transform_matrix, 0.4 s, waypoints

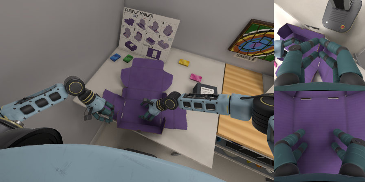R 382 39 848, -4 57 -82, 100 7 0, 62, tips 19 -39 131, 19 39 131, -19 38 131, -19 -39 131. L 272 190 953, -15 -53 -83, -31 83 -47, 0, tips 18 7 131, 19 -8 131, -19 -9 131, -19 7 131. Base. Head 13 59. Camera 115 17 1515, 50 12 -86, 23 -97 0
right matrix: -0.061 0.997 -0.042 0.382 0.818 0.074 0.571 0.039 0.573 0.000 -0.820 0.848; gripper: 0.062; thumb: 0.019 -0.039 0.131; index: 0.019 0.039 0.131; middle: -0.019 0.038 0.131; ring: -0.019 -0.039 0.131
left matrix: -0.937 -0.313 -0.154 0.272 -0.189 0.826 -0.532 0.190 0.293 -0.469 -0.833 0.953; gripper: 0.000; thumb: 0.018 0.007 0.131; index: 0.019 -0.008 0.131; middle: -0.019 -0.009 0.131; ring: -0.019 0.007 0.131
base: 0.000 0.000 0.000
head: 0.235 1.027

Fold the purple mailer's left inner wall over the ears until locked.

right matrix: -0.060 0.997 -0.049 0.381 0.818 0.077 0.570 0.038 0.573 -0.006 -0.820 0.839; middle: -0.019 0.048 0.132; ring: -0.019 -0.040 0.131
left matrix: -0.936 -0.135 -0.326 0.247 -0.080 0.981 -0.175 0.163 0.343 -0.138 -0.929 0.929; thumb: 0.018 0.002 0.131; index: 0.019 -0.001 0.130; middle: -0.019 -0.005 0.130; ring: -0.019 0.001 0.130
